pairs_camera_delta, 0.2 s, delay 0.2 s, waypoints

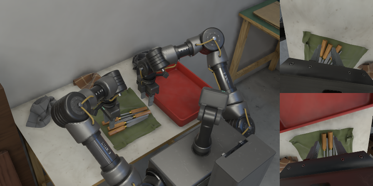R 32 32 1605, -3 72 69, 57 58 -58, 48. L -133 130 1498, -3 72 69, -58 -58 57, 33. Base. Camera 1212, 3 -72 -69

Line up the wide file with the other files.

R: position x=+19 y=+29 z=+14 rotation rx=-0.7 ry=+6.0 rz=+5.6 grip=-19 | L: position x=-1 y=+36 z=+20 rotation rx=+0.2 ry=-0.1 rz=-0.1 grip=-3 | base forward=+0 left=+0 turn_left=+0.0
